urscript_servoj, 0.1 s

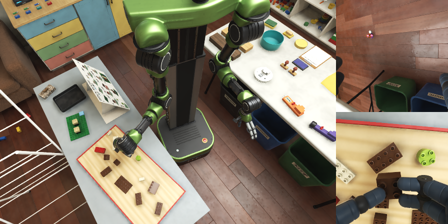R joints 49 -9 114 -42 -104 -97, 233 -505 875, -1 0 -100, 80 60 -1, 14, tips 0 -16 129, 12 15 131, -12 15 131. L joints 3 -24 126 0 -109 0, 369 236 873, 55 3 -84, -83 -5 -55, 126, tips 0 75 145, 12 -74 147, -12 -73 147. Torso joints 680. Base. Camera 709 -360 2107, -46 13 -88, 34 94 -3
servoj([0.8544, -0.1548, 1.9902, -0.7300, -1.8198, -1.6876]) # right
rq_move(226) # right
set_thumb([0.000, -0.016, 0.129]) # right
set_index([0.012, 0.015, 0.131]) # right
set_middle([-0.012, 0.015, 0.131]) # right
servoj([0.0533, -0.4167, 2.1990, 0.0010, -1.8981, 0.0007]) # left
rq_move(0) # left
set_thumb([0.000, 0.075, 0.145]) # left
set_index([0.012, -0.074, 0.147]) # left
set_middle([-0.012, -0.073, 0.147]) # left
set_torso([0.680])
set_base([0.000, 0.000, 0.0000])

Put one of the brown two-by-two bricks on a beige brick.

servoj([1.0986, -0.1081, 1.9742, -0.7279, -1.7569, -1.8060]) # right
rq_move(255) # right
set_thumb([0.000, 0.004, 0.114]) # right
set_index([0.012, -0.002, 0.121]) # right
set_middle([-0.012, -0.001, 0.121]) # right
servoj([0.0522, -0.4168, 2.1992, 0.0005, -1.8983, 0.0021]) # left
set_base([0.000, 0.000, -0.0001])
